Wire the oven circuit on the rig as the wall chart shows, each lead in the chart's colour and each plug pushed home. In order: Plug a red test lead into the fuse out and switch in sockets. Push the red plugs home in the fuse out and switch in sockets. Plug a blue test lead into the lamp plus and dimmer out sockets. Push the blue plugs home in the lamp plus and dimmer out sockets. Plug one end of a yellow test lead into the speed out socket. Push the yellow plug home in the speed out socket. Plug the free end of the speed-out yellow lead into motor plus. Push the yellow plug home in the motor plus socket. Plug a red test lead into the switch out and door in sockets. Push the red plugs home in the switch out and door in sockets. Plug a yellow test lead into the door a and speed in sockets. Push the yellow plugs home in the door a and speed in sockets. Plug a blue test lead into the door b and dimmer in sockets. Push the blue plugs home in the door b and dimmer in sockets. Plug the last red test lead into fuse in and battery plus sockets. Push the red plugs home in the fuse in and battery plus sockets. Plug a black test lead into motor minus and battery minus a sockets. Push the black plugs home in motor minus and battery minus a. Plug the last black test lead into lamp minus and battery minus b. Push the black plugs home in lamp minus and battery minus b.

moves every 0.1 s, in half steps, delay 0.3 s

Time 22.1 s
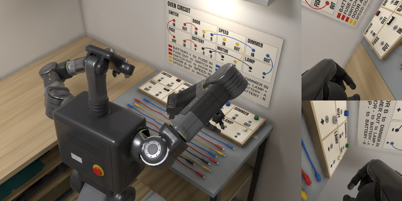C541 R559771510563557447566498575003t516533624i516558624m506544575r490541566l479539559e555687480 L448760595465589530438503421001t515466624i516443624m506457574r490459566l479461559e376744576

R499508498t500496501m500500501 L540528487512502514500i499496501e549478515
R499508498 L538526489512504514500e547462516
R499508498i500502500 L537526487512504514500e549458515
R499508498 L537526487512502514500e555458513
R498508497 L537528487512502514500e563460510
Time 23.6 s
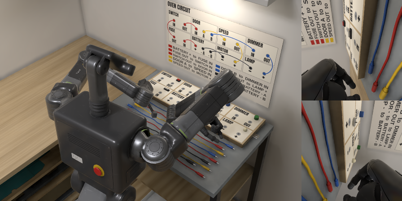C541 R559787510562557447566497575004t515533624i516560625m506544574r490540566l478539560e555699488 L470786589441558556433503426004t515467625i516440625m506456574r490460566l479461560e417734581

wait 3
R497496499
L498496497
Le503492501
hold
hold
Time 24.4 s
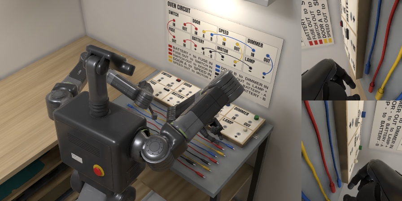C541 R558788510562557447566497575004t515533624i516560625m506544574r490540566l478539560e555701489 L470788589440557556433503426004t515467625i516440625m506456574r490460566l479461560e418735581

hold
R499504498 L501504497
R500510500 L501512497
R502520499 L499522498
R502526499 L499528498
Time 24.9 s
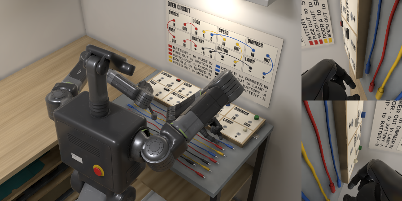C541 R558788510562557447566497575004t515533624i516560625m506544574r490540566l478539560e555700489 L470788589440557556433503426004t515467625i516440625m506456574r490460566l479461560e418734581

R499530498 L499532498
R499528498e498520511 L499530498
R499524498e497516509 L499522498
R499516498501500502500e497510507 L498516497
R499510498 L499508498
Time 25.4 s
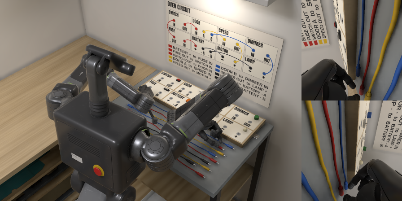C541 R559794510562557447566497575004t515533624i516560625m506544574r490540566l478539560e555705491 L470794589440557556433503426004t515467625i516440625m506456574r490460566l479461560e419738580

R499504498 L499506498
Lt501500500
hold
Lt502500500
Ri499501500 Li500498501
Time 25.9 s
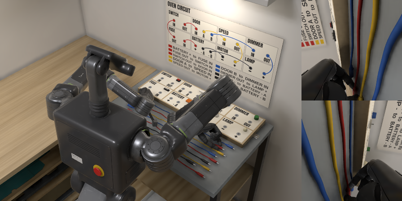C541 R558798510562558447566497575004t514533624i516560625m506544574r490540566l478539560e554708492 L470798588440557556433503426004t514467625i516440625m506456574r490460566l479461560e420740580

hold
Ri500502501
R499500498t502500501
Lt503500499
hold
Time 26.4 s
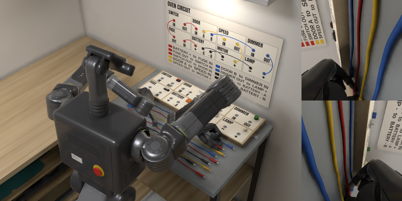C541 R558798510562558447566497575004t514533624i516560625m506544574r490540566l478539560e554708492 L470798588440557556433503426004t514467624i516440626m506456574r490460566l479461560e420741580

Lt503500500i500498500
Rt503499500
Li500497500
Rt502502500i500498500 Li499499500
Rt501506500i500494500 Lt501496500i500504500
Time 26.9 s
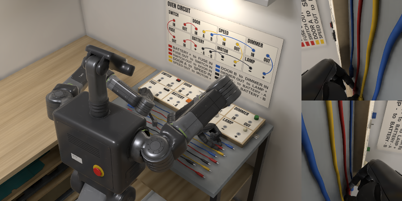C541 R558798510562558447566497575004t514534625i516561626m506544574r490540566l478539560e554708492 L470798588440557556433503426004t515467624i516440625m506456574r490460566l479461560e420740580

Ri501494500
Rt501507499i501492499 Lt501495500i501506500
R501502497t501504499 Lt501496500i501507500
Rt502508497i502489496m500500498r500500498l501500498 Lt501500500
Rt502510496i502488495m500500497r500500497 Lt501496499i501506498l500500499
